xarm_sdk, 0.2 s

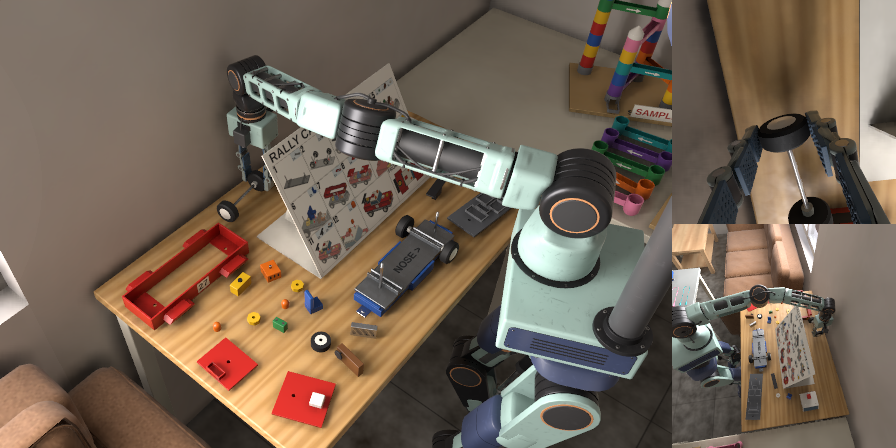R 680 -238 57, 0 0 -100, -96 26 0, 50. Base. Camera 192 845 1138, 18 -66 -73, -96 -28 1
arm.set_servo_cartesian([680.0, -237.7, 56.7, -179.9, 0.1, -105.3])
arm.set_gripper_position(306)
base.move(0.0, 0.0, 0.0)

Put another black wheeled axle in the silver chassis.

arm.set_servo_cartesian([677.1, -216.7, 94.7, -179.9, 0.1, -102.3])
arm.set_gripper_position(247)
base.move(-0.1, 0.0, 0.0)
